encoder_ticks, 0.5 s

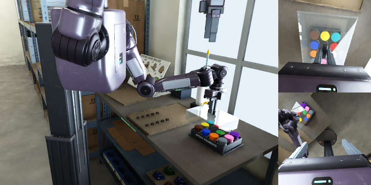R joints 164 -5 -137 89 -30 75 -166, 443 28 541, 0 0 -100, 0 -100 0, 110. L joints 22 8 -3 87 24 -111 110, 541 282 151, -1 0 -100, 73 68 -1, 14. Torso joints 814. Base. Camera 325 -746 608, -15 93 -35, 99 16 1
3918,1996,491,3058,1711,2897,160,110,2294,2138,2009,3041,2323,787,3304,14,814,0,0,2048

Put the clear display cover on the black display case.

3918,1996,493,3060,1710,2897,161,110,2345,2107,1972,2968,2332,820,3335,0,814,0,0,2048
